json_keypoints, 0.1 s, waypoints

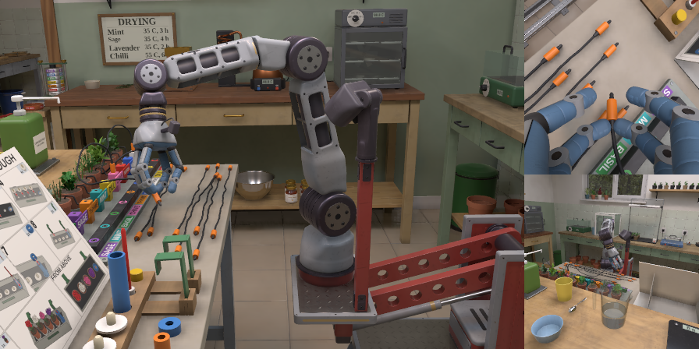R 704 273 917, -8 40 -91, 68 69 25, 30, tips 18 -23 147, 18 23 146, -18 9 144, -18 -9 144. Base. Camera 437 1382 1295, 3 -95 -30, -100 -2 -2
{"arm": {"points": [713.6, 224.9, 1026.6, 687.1, 256.0, 911.0, 720.7, 290.5, 923.3], "thumb": [18.4, -22.7, 146.6], "index": [18.4, 23.1, 146.4], "middle": [-18.4, 9.0, 144.1], "ring": [-18.4, -8.7, 143.8]}, "base": [0.0, 0.0, 0.000]}

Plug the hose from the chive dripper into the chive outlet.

{"arm": {"points": [706.2, 187.5, 1042.7, 714.8, 192.1, 920.5, 735.9, 235.4, 933.8], "thumb": [18.4, -23.3, 146.5], "index": [18.4, 23.2, 146.3], "middle": [-19.4, -4.9, 137.9], "ring": [-18.4, 6.3, 136.3]}, "base": [0.4, -0.7, 0.000]}
